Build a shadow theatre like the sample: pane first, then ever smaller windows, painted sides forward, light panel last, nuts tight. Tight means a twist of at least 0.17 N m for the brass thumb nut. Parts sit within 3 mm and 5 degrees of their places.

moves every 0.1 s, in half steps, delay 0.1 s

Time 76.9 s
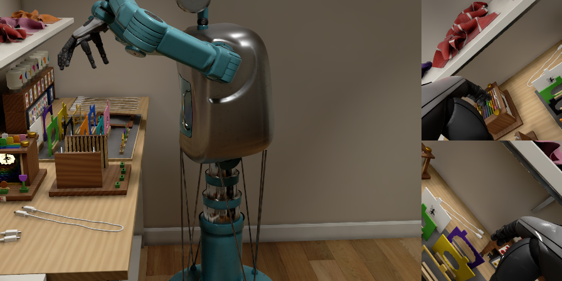C516 R375583780500600500403500476096t515488623i524605624m506606625e424571844 L404564689500600500597500524096t515512623i521394624m504394625e457534630

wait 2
Ri501500500
Ri502500500m501500500
Rm502500500
Rm502500500
hold
Ri501500500
hold
Ri500498501
R503498510496502500500t500505501i500491501m500494500 L510500488500498500500
R511496526489506501500t500511501i500486501m500488500 L526498468500496500500
R516494539482512500500t500511501i500488500m500488500 L546496445500492500500
R518494545477516498500t500513500i500490500m500488500 L561496426500488500500
R517494541477514498500t500512500i500489500m500488500 L568496418500486500500
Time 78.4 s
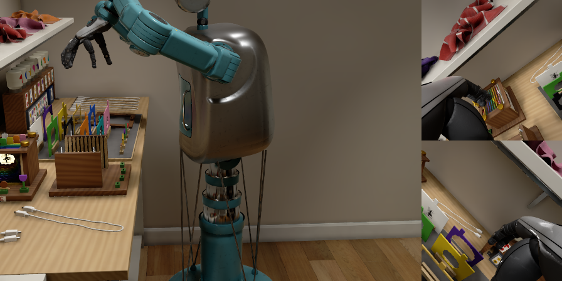C516 R377583785499600490402498482079t515499624i524591625m506595625e434570853 L410564680500600500596500528096t515512623i521394624m504394625e465536621

R515496533484510499500t500512500i500489500m500488500 L571498414499486498500
R508496520t500512500i500489500m500488500 L571498414499488498500e590516447
R503498510497502499500t500511500i500488500m500488500 L568498413499488498500
Rt500510500i500488500m500488500 L568496413499486498500
Rt500509500i500487500m500488500 L569496415499486498500
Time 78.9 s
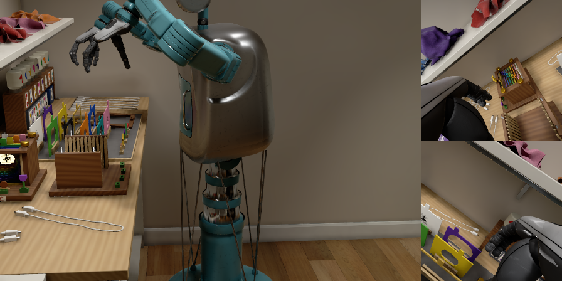C516 R380582791499598480401496489040t515518624i524572626m506574625e442568858 L430563655500600500591500541096t515512623i521394624m504394625e488542607

Rt500510500i500494500m500488500 L570498417500486500500
Rt500510500i500494500m500495500 L571498414500486500500
Rt500506500i500498500m500498500 L571498414499486498500
Rt501507498i499493498m500495498 L569498415499486498500
Rt500502500i500499500m500497500 L569500415499486498500
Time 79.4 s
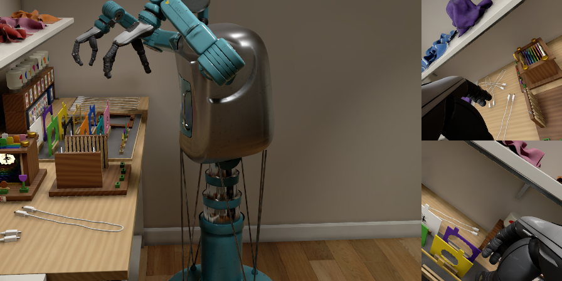C516 R380582791499598480401496489018t515530624i523562625m506564625e441568858 L449562631500600500585500552096t515512623i521394624m504394625e514554601

Rt500504499i500497499m500498499 L569500415499488498500
Rt501511497i500495498m500496498 L567500416500488500500
Rt500501500i501500500m500499500 L564500422500488500500
Rt500504499i500499500m500497500 L551500438499490498500
Rt499494502i500504502m500503502 L534498458497492499500e524518508
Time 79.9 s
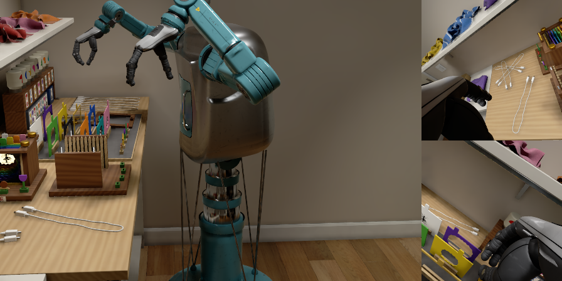C516 R380582791499598480401496489007t516536623i524558624m506560624e441568858 L464562612500600501580500561096t515512623i521394624m504394625e533564604

Ri500503501 L517500476e510512502
L506500490500498500500e502506499
hold
hold
hold
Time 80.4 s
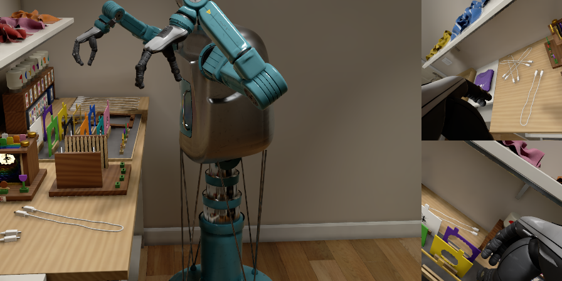C516 R380582791499598480401496489015t515532624i524562626m506562625e441568858 L467562607500600500578500563096t515512623i521394624m504394625e534566605

B496501504
B485503516
R504498498 B471505531
B458506544
B448507553
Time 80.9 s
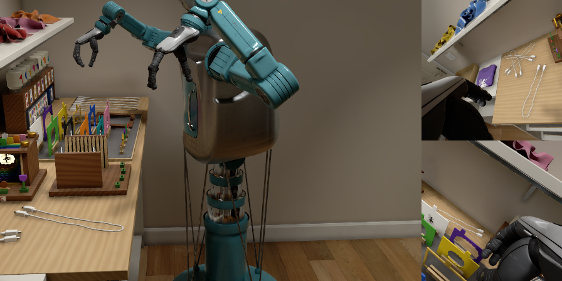C516 R387582780501598480402497480015t515532624i524562626m506562626e443568853 L490562605500600500572500569096t515512623i521394624m504394625e557566608

B443508558
B443508559
B447508556
B454507548
B465505537
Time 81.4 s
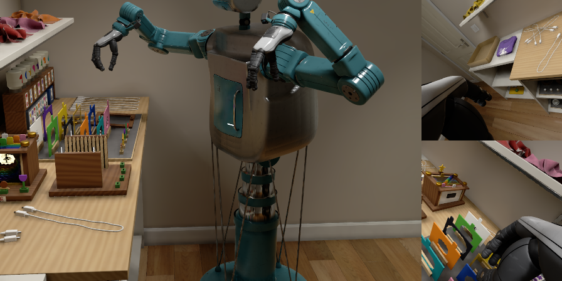C516 R410581760504598481408496461015t515532624i524562626m506562626e450568840 L545562607499600500557500582096t515512623i521394624m504394625e613566626

B479503523
B493501509
hold
hold
hold
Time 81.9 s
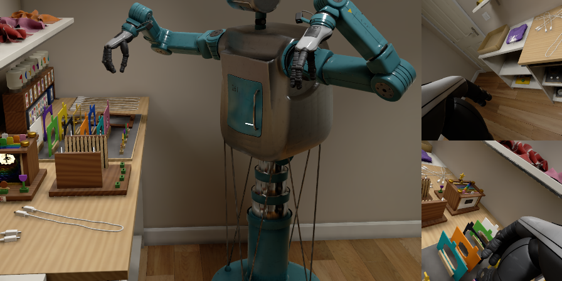C516 R415582754505598481410497456015t515532624i524562626m506562626e451568838 L559562610500600500552500585096t515512623i521394624m504394625e623566630

hold
hold
hold
R500502500 L500502500
R500510500e496514497 L500510500e505502506
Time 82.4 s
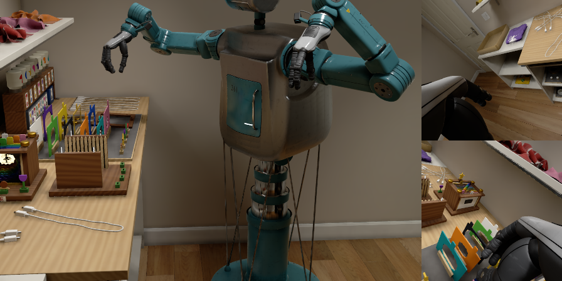C516 R416582754505598481410496456015t515532624i524562626m506562626e451568838 L559562610500600500552500585096t515512623i521394624m504394625e623566631

R499526498e493532495 L499524498e512510510
R497540499e492548493 L496540497e511522512
R497550499e495550498 L496550497e517526520
R500560500502500499500e497550504 L500558500500500500500e524526528
R500550500e496542502 L501548502e516524523
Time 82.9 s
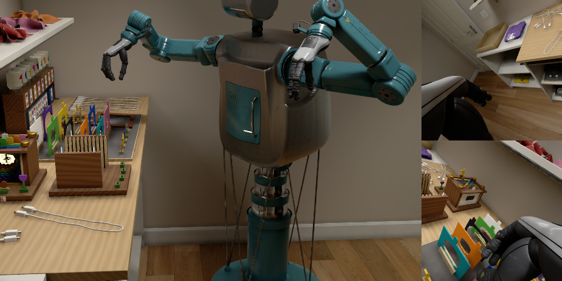C516 R415592754506598481410497456015t515532624i524562626m506562626e450580838 L559572610500600500552500585096t515512623i521394624m504394625e628571635

R499540498e496536502 L500540500e510522520
R500536500e496536502 L499538498e509522518
R500534500e496534502 L500534500e506520517
R500532500e497532504 L501532502e507518519
R500532500e500528504 L501532502e507516523
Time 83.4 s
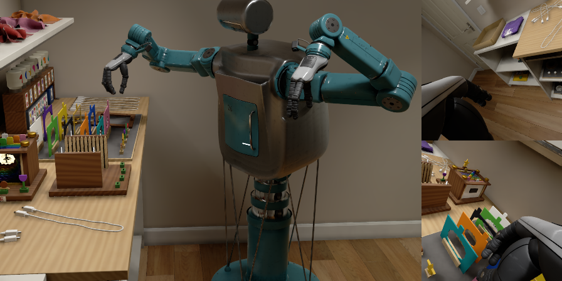C516 R415603754506598482410497456015t515532624i524562626m506562626e449589838 L559583610500600500552500585096t515512623i521394624m504394625e630577640

R501534502e500530504 L500534500e509514527
R501530502e500528504 L501532502e509512531
R503524501498500501500e496528502 L503524501e506510533
Re496524500 L505512502e504500529
R501502502 L503502501e505494518
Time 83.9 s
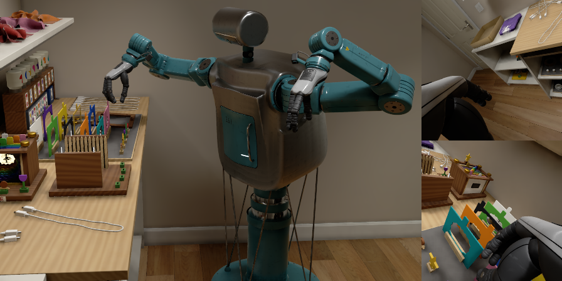C516 R416610754505598481410496456015t515532624i524562626m506562626e449596839 L559590610500600500552500585096t515512623i521394624m504394625e632580648

hold
hold
hold
R479502506496502497500
R459500517491506496500
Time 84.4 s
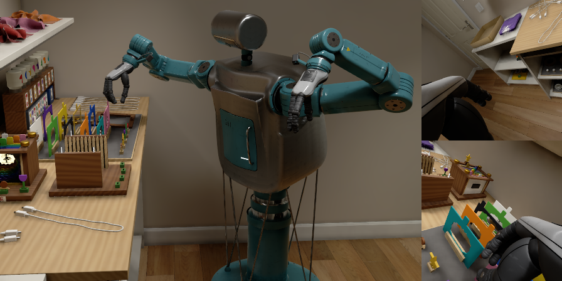C516 R415610754505598481410496456015t515532624i524562626m506562626e450595840 L559590610500600500552500585096t515512623i521394624m504394625e633579649

R441500526483512493500
R431500528476516492500
R430498529473520491500
R434500529470520490500
R438500528470520490500
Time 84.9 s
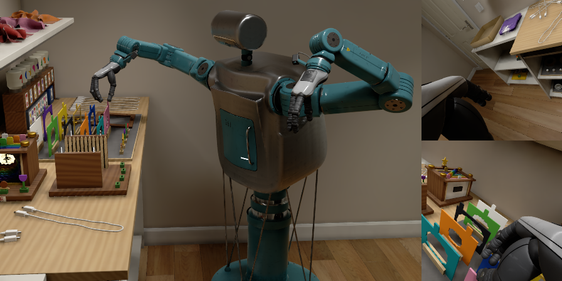C516 R399609761508592461405496469015t515532624i524562626m506562626e460582847 L560590610500600500552500585096t515512623i521394624m504394625e633579649

R439500527470520490500
R439502527471520492500
R436504528473520491500
R436506528475518490500
R437508526478514491500
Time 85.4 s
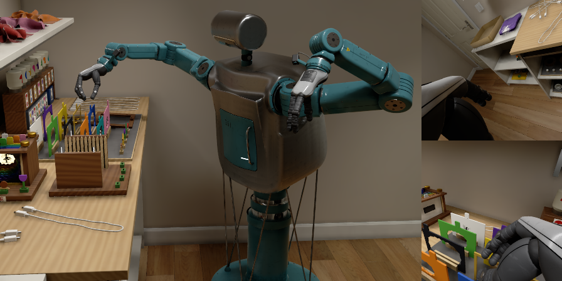C516 R381609769506576435401499489015t515532624i524562626m506562626e460583847 L559590610500600500552500585096t515512623i521394624m504394625e633579649

R449508519486510494500
R466506513493506499500
R483504506
hold
R500502500500500500500
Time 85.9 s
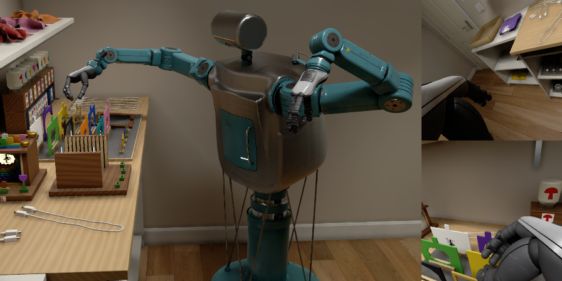C516 R373610772504571430400500494015t515532624i524562626m506562626e457587845 L559590610500600500552500585096t515512623i521394624m504394625e633579649

R502500499
R502504499
R500520500
R500538500
R502544499
R500540500
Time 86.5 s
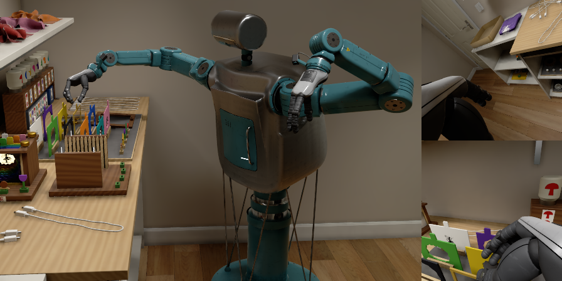C516 R373616772504571429400500494015t515532624i524562626m506562626e457586846 L559590610500600500552500585096t515512623i521394624m504394625e633579649

R500524500
hold
hold
Rt500503500i500497500m500497500
Rt500505500i500494500m500495500
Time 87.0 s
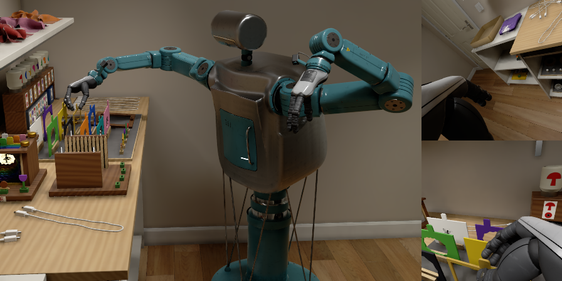C516 R373620772504571429400500494014t515532624i524561626m506562626e457587846 L559590610500600500552500585096t515512623i521394624m504394625e633579649

Rt500505500m500495500
Rt500505500i500494500m500494500
Rt500504500i500494500m500494500
Rt500504500i500494500m500494500
R500498500t500501499i500498499m500499499
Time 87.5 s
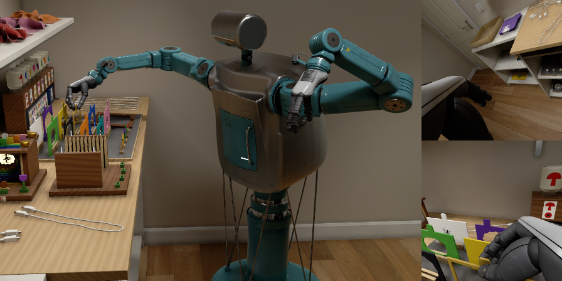C516 R373620772504571430400500494000t515538625i525553626m506553626e457587846 L559590610500600500552500585096t515512623i521394624m504394625e633579649

R500484500t500505498i499497498m500499498
R500468500t501509496i498496497m500497497
R500462500t502513496m500496498
R500468500
R498482501i499495498m500496499
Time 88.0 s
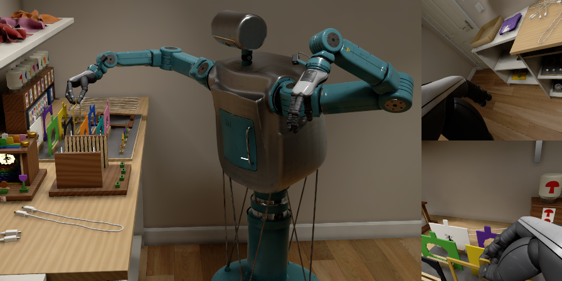C516 R373613772504571430400500494000t515539624i524553625m506553625e457586846 L559590610500600500552500585096t515512623i521394624m504394625e633579649

Rt501510497
R500498500t501509497m499495498
hold
R503498496
R511486483
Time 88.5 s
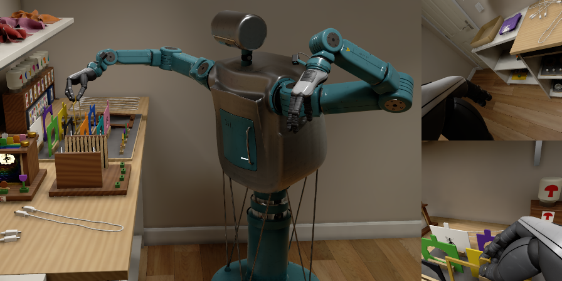C516 R373612771504571429400500494000t515539624i524553626m506553625e457586846 L559590610500600500552500585096t515512623i521394624m504394625e633579649

R523472466
R530458440
R530450419
R525446408
R519446405501500502500
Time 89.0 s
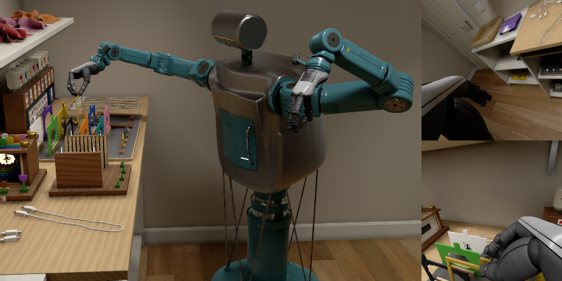C516 R380601755504571430400500494000t515539624i524553626m506553625e449596839 L559590610500600500552500585096t515512623i521394624m504394625e633579649

R518448403e427546407
R519452401503500501500e435518403
R520454400504502503500m500494497
R523456400
R530462401501500502500
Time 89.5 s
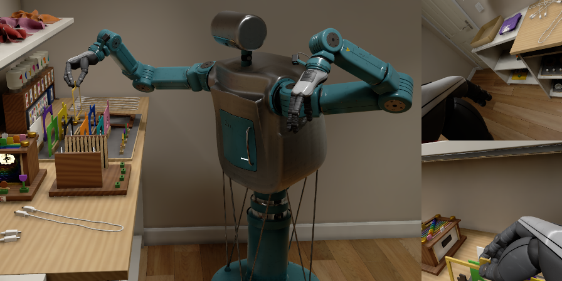C516 R384588728503572431400499495000t515539624i524553626m506552625e431602813 L559590610500600500552500585096t515512623i521394624m504394625e633579649

R537470402501500502500
R544478401
R549482403501500502500
R552486404502500504500
R552486404
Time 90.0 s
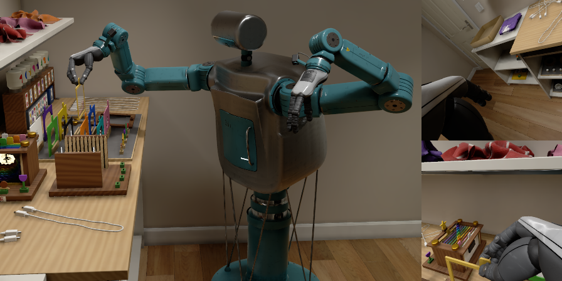C516 R395582702501574432400497495000t515539624i524553626m507552625e425598789 L559590610500600500552500585096t515512623i521394624m504394625e633579649

R551488402501500502500e503472413
R551488402
R552488404501500502500
R551492402503502501500
R549492403
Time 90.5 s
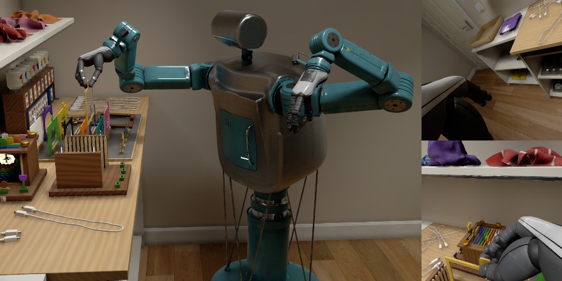C516 R408579675500575434400496496000t515539624i524553626m507552625e427591765 L559590610500600500552500585096t515512623i521394624m504394625e633579649

R550496405501500502500
R543512417e529486433
R533528433e523498452
R519536463
R507534487
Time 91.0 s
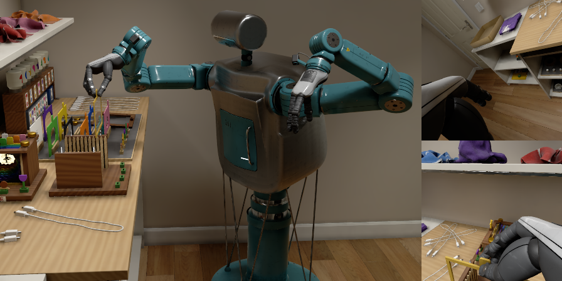C516 R418584655499575434400495496000t515539624i524553626m507552625e434589749 L559590610500600500552500585096t515512623i521394624m504394625e633579649

R502520499
R498508501
hold
hold
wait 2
R501514502501500502500t502510497i499496498m499493496
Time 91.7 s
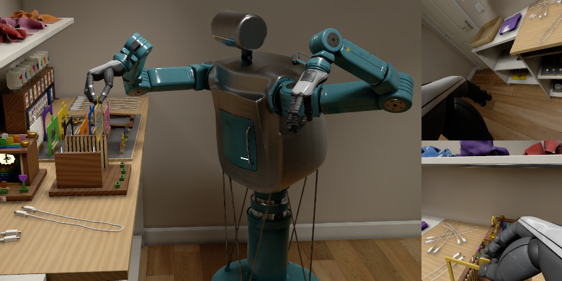C516 R418586655499575434400495496000t515539624i524553626m507552625e433591749 L559590610500600500552500585096t515512623i521394624m504394625e633579649

R501530502499498503500
R501534502
R501528502
R500516500
hold
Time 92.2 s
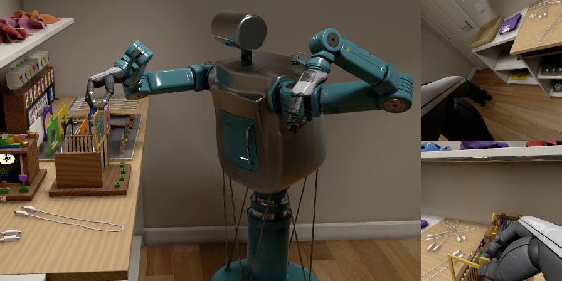C516 R418592656499574433400494495000t517539624i524553625m506552624e432596751 L560590610500600500552500585096t515512623i521394624m504394625e633579649

hold
R499510498t499509497i499495499m500495497
R499508498
R499496498503498501500
R499486498503494501500
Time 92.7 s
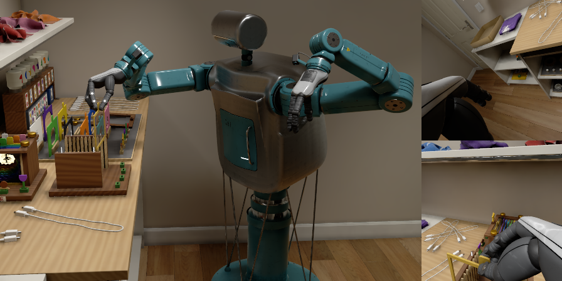C516 R418592656499575434400493494000t517539624i524553626m507552624e432596751 L560590610500600500552500585096t515512623i521394624m504394625e633579649

R498482496501490502500
R499484498501490502500
R498490501501494502500
R500496500
hold
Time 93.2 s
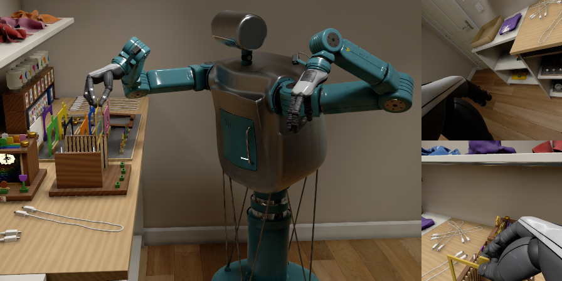C516 R418589656502575434401492488000t517539624i524553626m507552624e432594752 L559590610500600500552500585096t515512623i521394624m504394625e633579649

hold
R501500502493500499500t498509497
R502502504490500498500
R499510503493500499500
R500516500e496508509
R500522500
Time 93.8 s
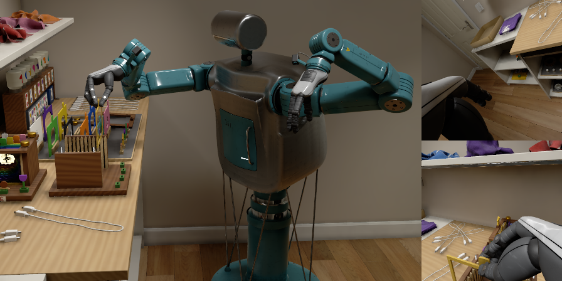C516 R418590656502572431401492488000t516539624i524553626m507552624e431597754 L559590610500600500552500585096t515512623i521394624m504394625e633579649

R500524500
R500516500
R500506500
hold
hold
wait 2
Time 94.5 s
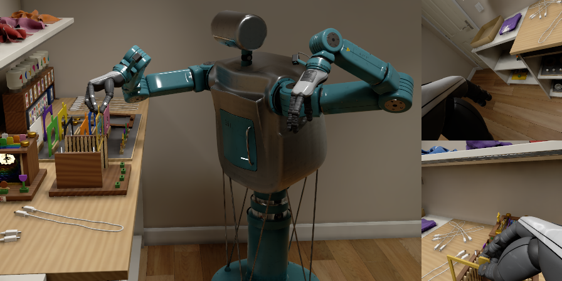C516 R418594656502572431401492488000t516539624i524553626m507552624e431599755 L559590610500600500552500585096t515512623i521394624m504394625e633579649

R498500501
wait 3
R500512500
R500526500500502500500
R500544500
R500558500
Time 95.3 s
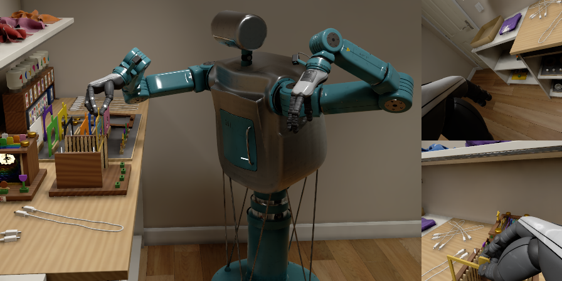C516 R417597656502572431401492489000t516539624i524553626m507552624e431602755 L559590610500600500552500585096t515512623i521394624m504394625e633579649

R500566500
R502568499e501534515
R502558499
R500546500
R500534500
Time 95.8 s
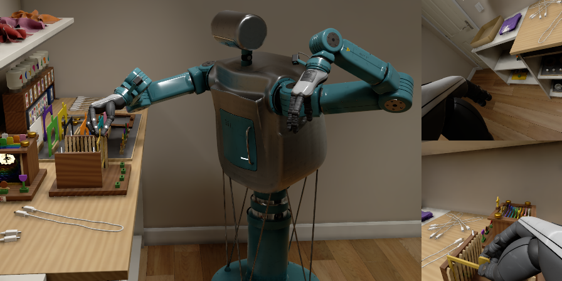C516 R418614656502572431401492489000t516539624i524553626m507552624e432611759 L559590610500600500552500585096t515512623i521394624m504394625e633579649

R500522500t498507498i499497499m499496499
R500512500t499502499i500499499m500499499
Rt500499500i500501500m500501500
Rt500499500i500501500
Rt500498500i500502500m500502500
